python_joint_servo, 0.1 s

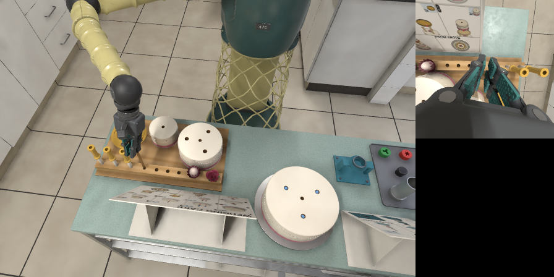R joints 89 63 91 106 -106 -79 56, 784 -384 215, 30 -6 -95, -21 -98 0, 9. Torso joints 678. Camera 1182 -50 991, -53 -10 -84, -18 98 -1
arm.servo_j([1.545, 1.100, 1.584, 1.847, -1.841, -1.386, 0.984])
arm.gripper.move(0.009)
torso.move(0.678)

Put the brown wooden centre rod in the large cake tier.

arm.servo_j([1.578, 1.065, 1.614, 1.851, -1.805, -1.445, 0.964])
arm.gripper.move(0.000)
